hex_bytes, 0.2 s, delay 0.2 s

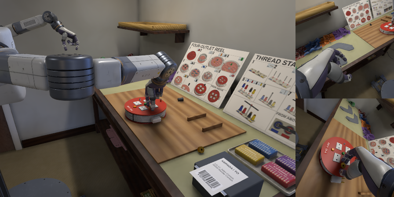R 16 351 748, 0 100 -1, -20 1 98, 26, tips 15 26 125, 24 68 125, 6 67 125, -9 40 66, -22 39 59. L -481 195 1263, 10 93 -36, -95 -2 -32, 27, tips 15 -14 124, 21 -77 125, 6 -34 76, -9 -32 67, -20 -34 61. Base. Camera 1225, 0 39 92, 100 0 0

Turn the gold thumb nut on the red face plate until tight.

7FD8047FF7FD7FA2DBBA1800800800800800800800800800800800800800800800800800800800800800B84800800800800800800800800800800800800800800800800800800
